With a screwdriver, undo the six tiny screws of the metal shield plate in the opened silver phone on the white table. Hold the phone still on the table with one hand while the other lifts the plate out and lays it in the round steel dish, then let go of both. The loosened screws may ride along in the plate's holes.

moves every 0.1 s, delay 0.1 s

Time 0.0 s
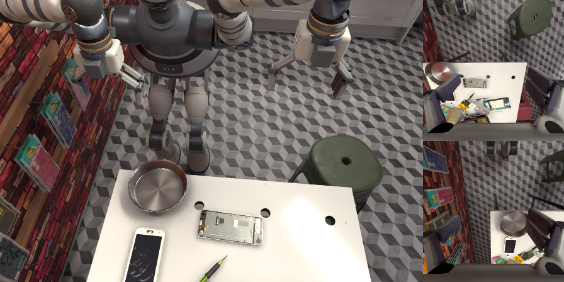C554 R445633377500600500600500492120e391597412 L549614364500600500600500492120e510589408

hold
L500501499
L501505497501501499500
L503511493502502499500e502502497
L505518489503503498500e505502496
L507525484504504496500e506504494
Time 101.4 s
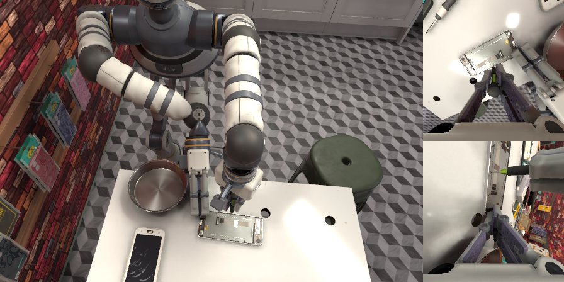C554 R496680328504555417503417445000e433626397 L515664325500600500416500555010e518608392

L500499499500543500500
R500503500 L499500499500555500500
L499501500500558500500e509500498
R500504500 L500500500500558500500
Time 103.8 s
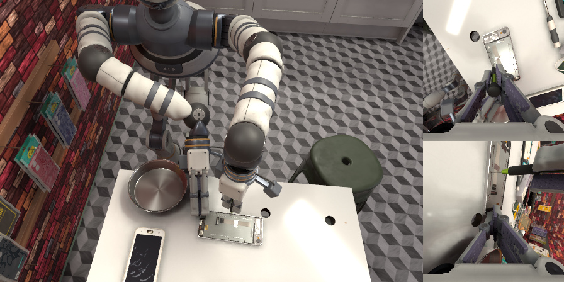C554 R496680328505555417504417445000e433626397 L516664325500600500445500416010e531611391

L500500499500557500500
L500501499500557500500
L500502499500554500500
L500502499500535500500
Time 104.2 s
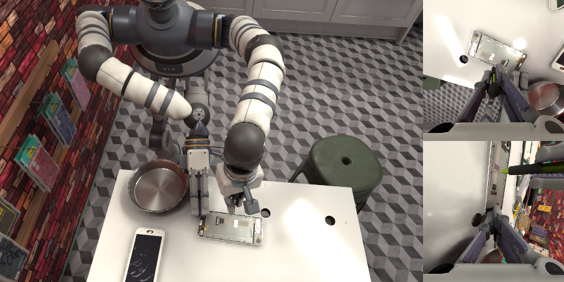C554 R496680328505555417504417445000e433626397 L515664325500600500402500482010e531612390

L500503499500514500500
L500503499
L500504500
hold
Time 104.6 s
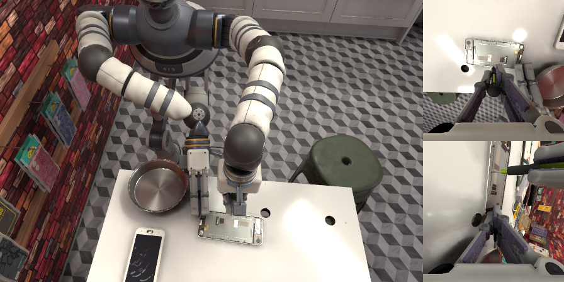C554 R496680328505555417504417445000e433626397 L515664325500600500400500504010e532613390

hold
hold
hold
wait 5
L500504500501477500500
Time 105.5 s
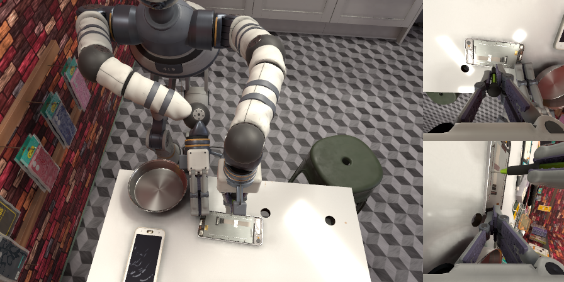C554 R496680328505555417503417445000e433626397 L515664325500600499400500504010e532613390

L500504500501454500500
L500504500501443500500e500501501
L500504500500441500500
L500504500500441500500
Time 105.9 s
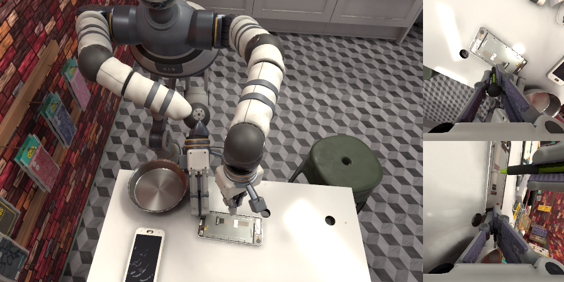C554 R496680328505555417503417445000e433626397 L516664325500600500416500446010e531612390

L499504500500441500500
L499504500501441500500
L499504500501442500500
L499504500500442500500
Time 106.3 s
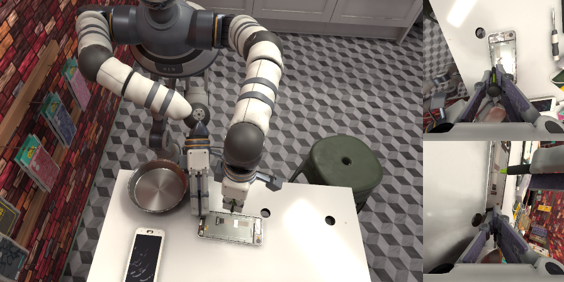C554 R496680328504555417503417445000e433626397 L515664325500600500483500402010e530611391

L499504500500441500500
L499504499500441500500
L499504499501441500500
L499504499500441500500
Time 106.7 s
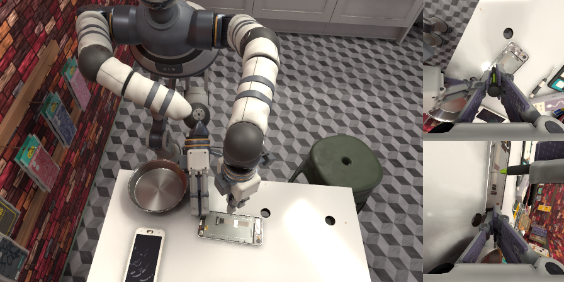C554 R496680328504555417503417445000e433626397 L515664326500600500560500420010e528609392

L499504499500441500500
L499504499500441500500
L500504499500442500500e498500499
L500504499500441500500
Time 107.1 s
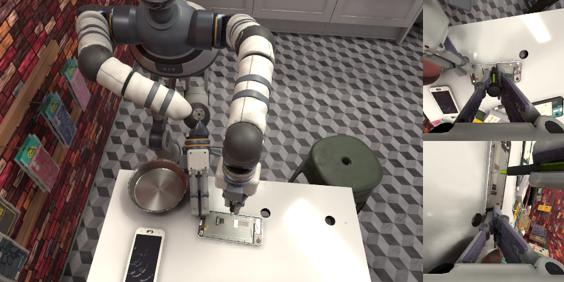C554 R496680328504555417503417445000e433626397 L515664325500600500599500490010e526608392

L500504498500441500500
L500504498501441500500
L500504498501441500500
L500504499500442500500
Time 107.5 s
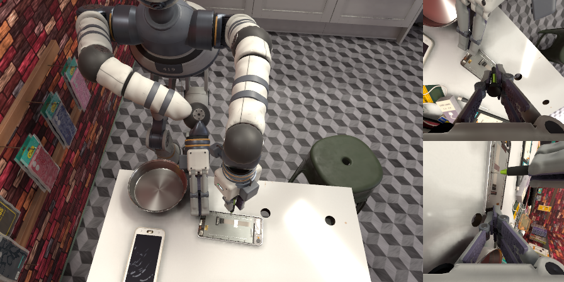C554 R496680328504555417503417445000e433626397 L515664325500600500575500566010e524608392

L500504499500442500500
L500504499500441500500
L500504499501441500500
L500504499500441500500
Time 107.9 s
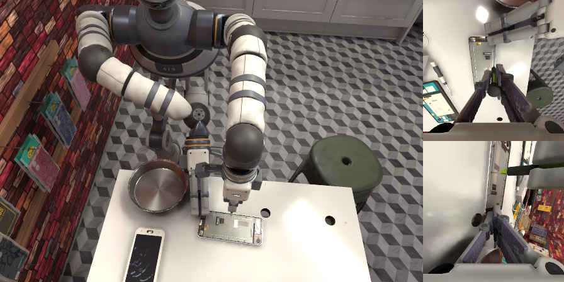C554 R496680328504555417503417445000e433626397 L515664325500600500503500600010e521608392

L500504499500442500500
L501504499501441500500
L501504499501444500500
L500501500500464500500
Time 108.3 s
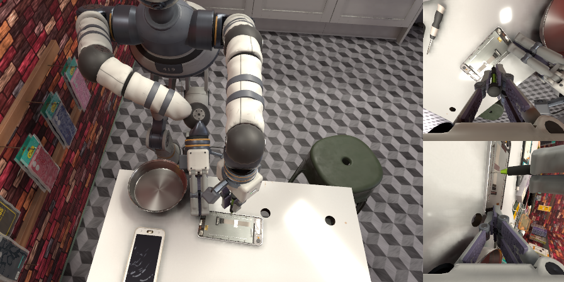C554 R496680328504555417503417445000e433626397 L515664325499600500429499570010e519608392

L500499500500489499500
L500498499500519499500
L499499499500543500500
L499500500500554500500
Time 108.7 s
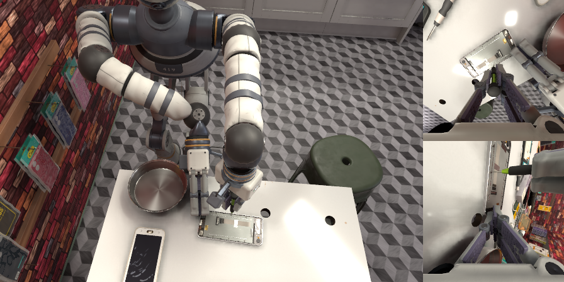C554 R496680328504555417503417445000e433626397 L515664325500600500429501570010e518608392

L500500500500557500500
L500500500501558500500
L500501500501558500500
L500501500500558500500
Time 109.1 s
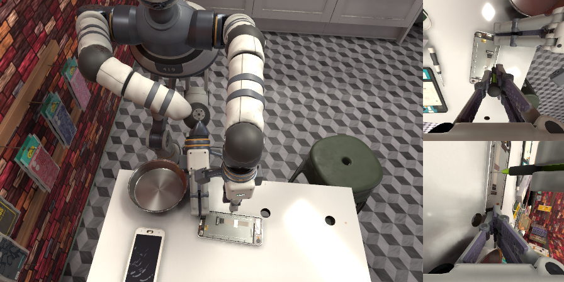C554 R496680328504555417504417445000e433626397 L515664325500600500502500600010e520608392

L500500500500557500500
L499500500500557500500e508501499
L500501500500558500500
L500501500500557500500
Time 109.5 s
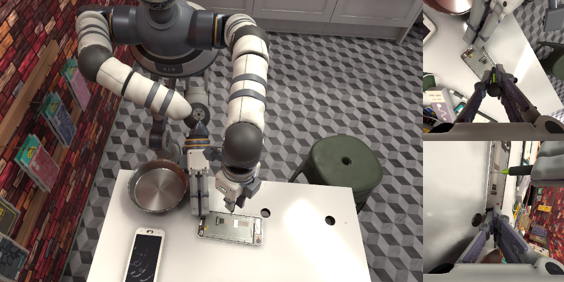C554 R496680328505555417504417445000e433626397 L515664325500600500575500567010e523608392

L500500500500558500500
L500500500501558500500
L501501500501557500500
L501501500500557500500
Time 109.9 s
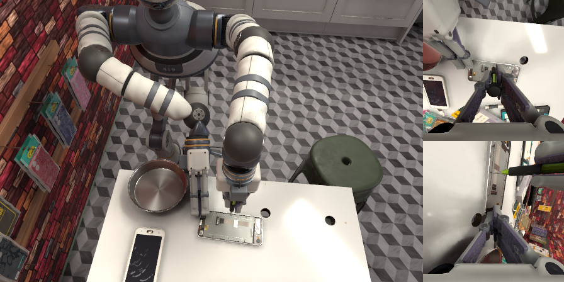C554 R496680328505555417504417445000e433626397 L515664325500600500600500490010e525608392

L501500500500557500500
L500500500500558500500
L500500499500558500500
L500501500500558500500
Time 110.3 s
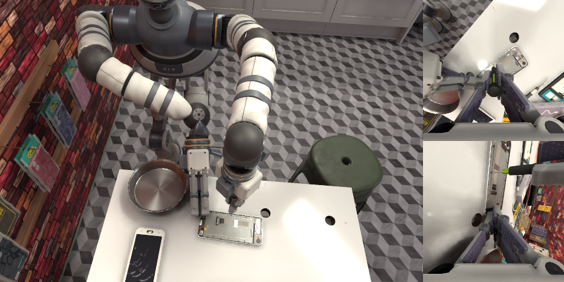C554 R496680328505555417504417445000e433626397 L515664325500600500561500421010e527609392

L501500499500558500500
L501501499500558500500
L501501499500557500500
L500500499500557500500e507506498
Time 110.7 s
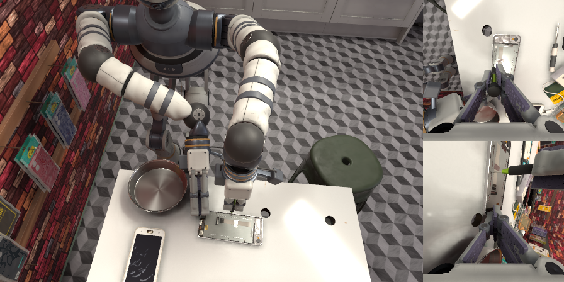C554 R496680328505555417504417445000e433626397 L515664325500600500483500401010e529610391

L500500499500558500500
L500501499500557500500
L500501499500558500500
L500500499500558500500
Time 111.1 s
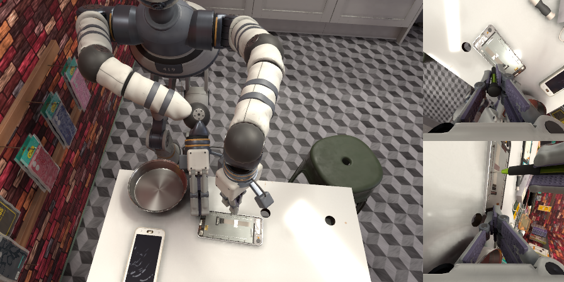C554 R496680328505555417504417445000e433626397 L515664325500600500411500454010e531612390

L500501499500555500500
L500502499500536500500
L500503499
L500503500
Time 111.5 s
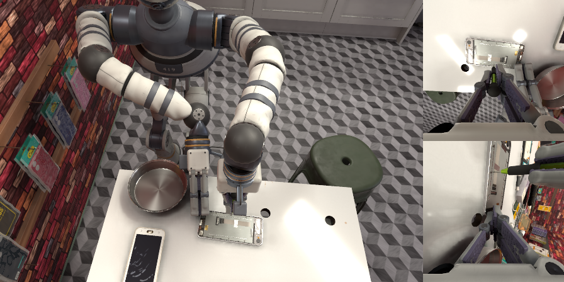C554 R496680328505555417504417445000e433626397 L515664325500600500400500504010e532613390

L500504500
hold
hold
L500504499501500500500
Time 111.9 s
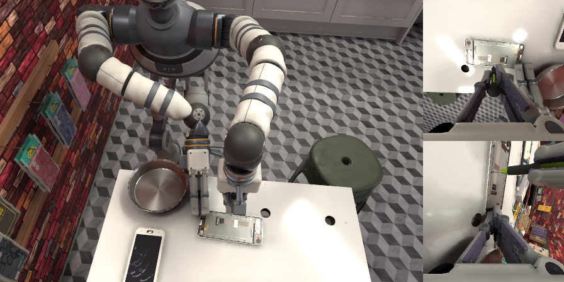C554 R496680328505555417504417445000e433626397 L515664325500600499400500504010e532613390

hold
hold
hold
hold
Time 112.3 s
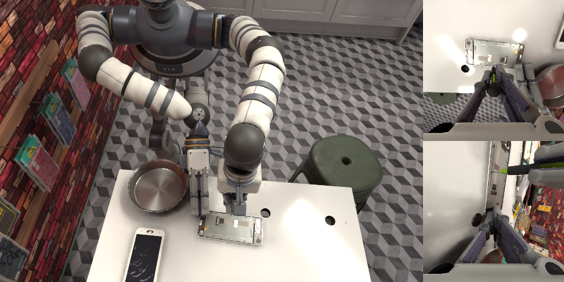C554 R496680328505555417504417445000e433626397 L515664325500600500400500504010e532613390

hold
L500504500500496500500
L500504500500477500500
L500504500501456500500
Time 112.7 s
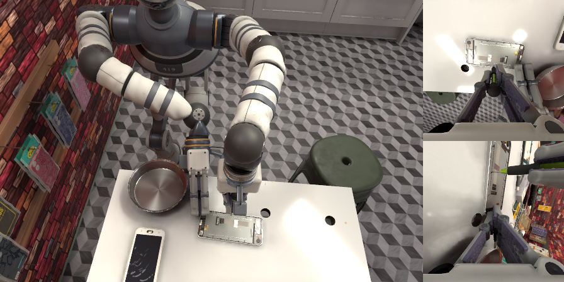C554 R496680328505555417503417445000e433626397 L515664325500600499400500500010e532613390

L500504500501444500500
L499504500501441500500
L499504501500441500500
L499504500500442500500
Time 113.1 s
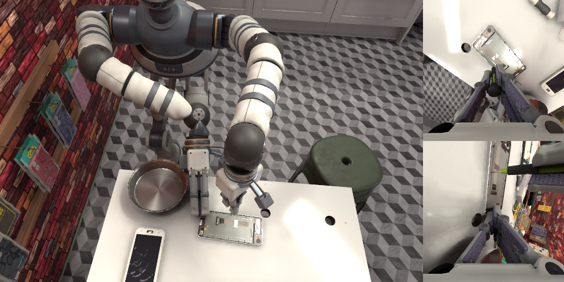C554 R496680328504555417504417445000e433626397 L516664325500600500428500430010e531612391

L499504500500442500500
L499504500501441501500
L499504500500441501500e500499500
L499504500500441500500e498499499
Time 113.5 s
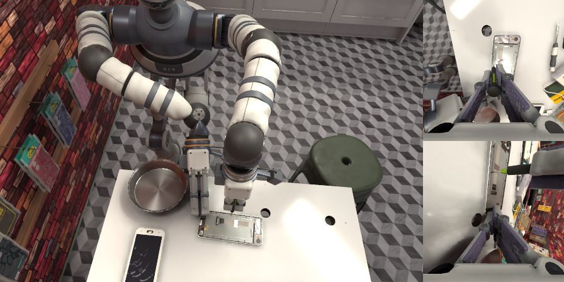C554 R496680328504555417503417445000e433626397 L515664325500600500502500400010e529610391

L499504499501441500500
L499504499501442501500
L499504499500442500500
L499504499500441500500
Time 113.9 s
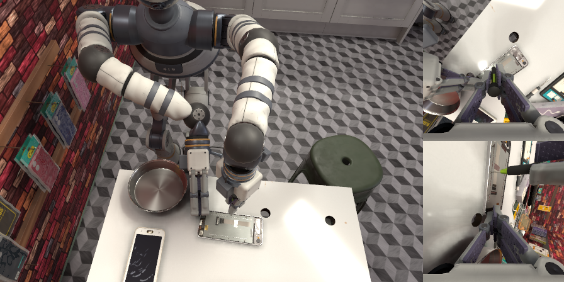C554 R496680328504555417503417445000e433626397 L515664325500600500575500433010e528609392

L499504499500441500500
L499504499500441500500
L499504498500441500500
L500504498501441500500
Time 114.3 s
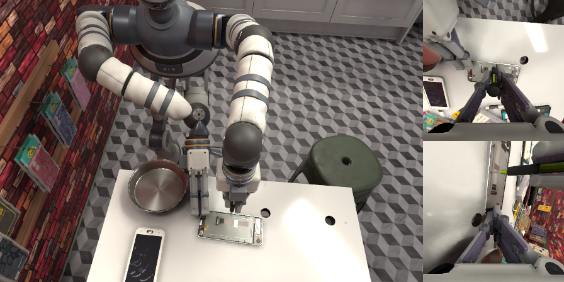C554 R496680328504555417503417445000e433626397 L515664325500600500600500510010e525608392

L500504498500442500500
L500504499500442500500
L500504499500441500500
L500504499500441500500
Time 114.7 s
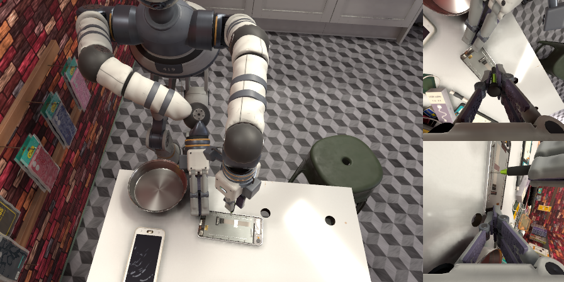C554 R496680328504555417503417445000e433626397 L515664325500600500560500580010e522608392

L500504499500442500500
L501504499500442500500e497500499
L501504499501441500500e497502499
L501504499501441500500e496502499
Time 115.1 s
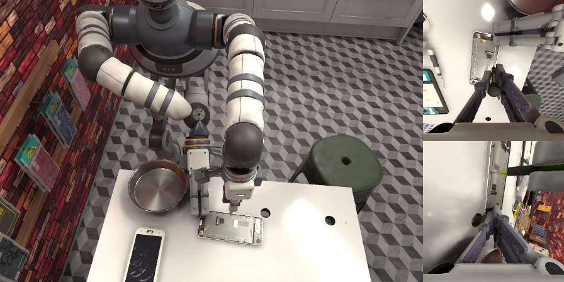C554 R496680328504555417503417445000e433626397 L515664325500600500483500599010e520607392

L501504499500441500500
L501504499500444499500
L500504499500463499500
hold
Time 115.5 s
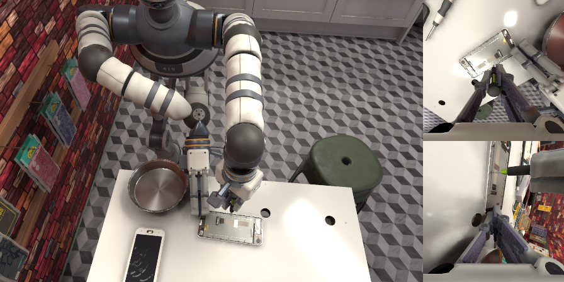C554 R496680328504555417503417445000e433626397 L515664325500600500419500559010e518607392

L500504499500497500500
hold
hold
hold
hold
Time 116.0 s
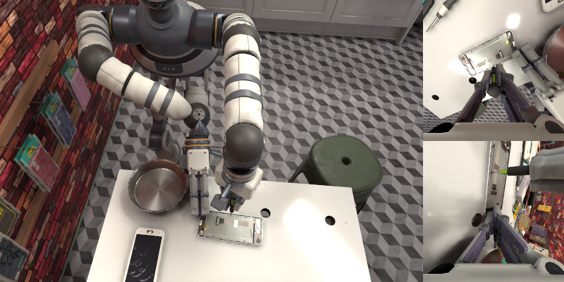C554 R496680328504555417503417445000e433626397 L515664325500600500416500554010e518607392

hold
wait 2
L500502499
L500500499
L500498499
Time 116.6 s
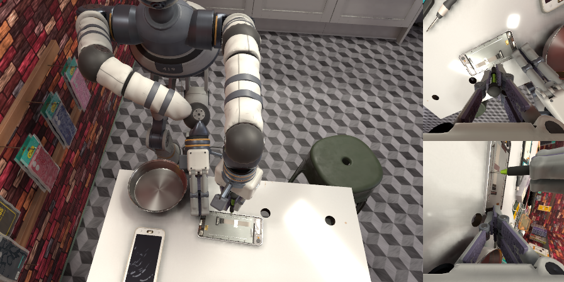C554 R496680328504555417503417445000e433626397 L515664325500600500416500554010e518607392

L500497500
L501498500
hold
hold
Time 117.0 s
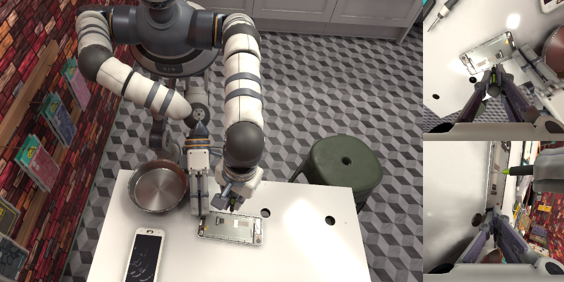C554 R496680328504555417503417445000e433626397 L515663325500600500416500554010e518607392

hold
L498496499500502500500
L495491499499506500500
L489484500498511500500
L484480500497515500500
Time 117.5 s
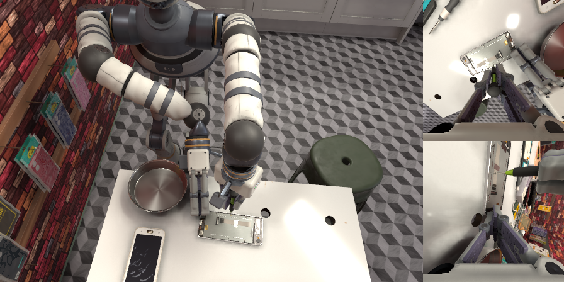C554 R496680328504555417504417445000e433626397 L514661325500600499418500557010e518607393

L476479501496518500500
L469482503496519499500
L463486506497520499500
L458491509499520500500
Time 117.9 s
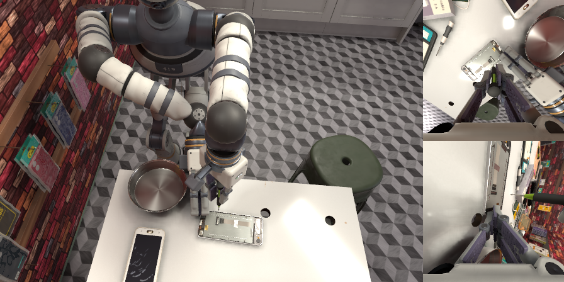C554 R496680328504555417503417445000e433626397 L505653325500600494434505575010e513603396

L455497514500520501500
L453501518501520501500
L455505519502519500500
L459511517503518499500
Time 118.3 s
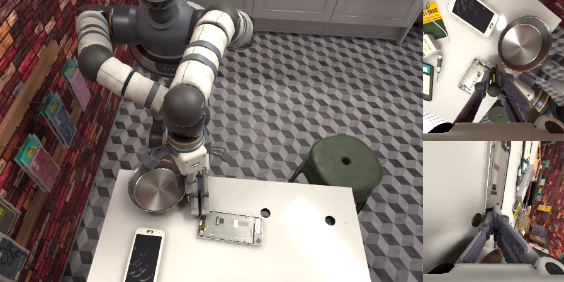C554 R496680328504555417503417445000e433626397 L487651331498600493458506591010e505599400

L464517513504517499500
L470520510504514499500
L478517506503510499500
L486513504502507499500e496510495
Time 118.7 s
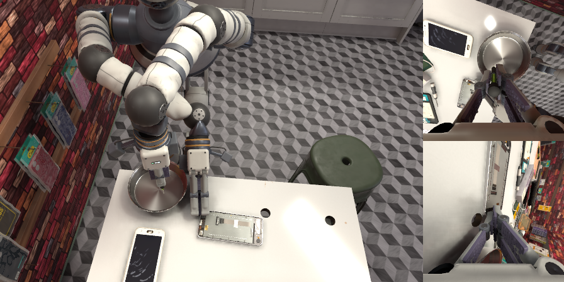C554 R496680328504555417503417445000e433626397 L472657337499600498481502598010e497602401

hold
L498502500
hold
hold
